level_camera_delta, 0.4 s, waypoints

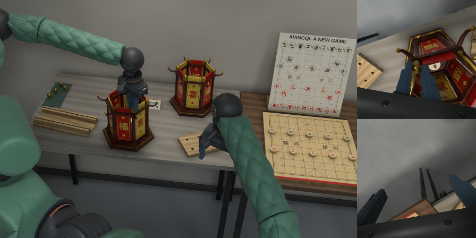R 168 957 982, 0 100 -1, -86 0 51, 110. L -129 1042 1361, 0 100 0, -79 0 61, 16. Base. Camera 1256, 3 63 78, 100 -4 0

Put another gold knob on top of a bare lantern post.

R500500500 L499497501500500500515 B500500500
